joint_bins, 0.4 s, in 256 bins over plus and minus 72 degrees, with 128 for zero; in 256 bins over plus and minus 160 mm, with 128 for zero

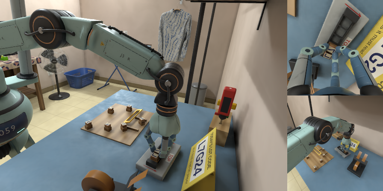R joints -9 62 43 -1 67 15, 662 109 54, 0 1 -100, 99 -11 0, 13, tips 0 -27 148, 8 5 147, -7 5 147. Torso joints 272. Base. Camera 769 -322 442, -35 85 -40, 91 41 5

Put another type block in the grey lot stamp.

128 128 128 128 128 128 23 128 113 131 135 135 131 121 135 131 128 128 128 128
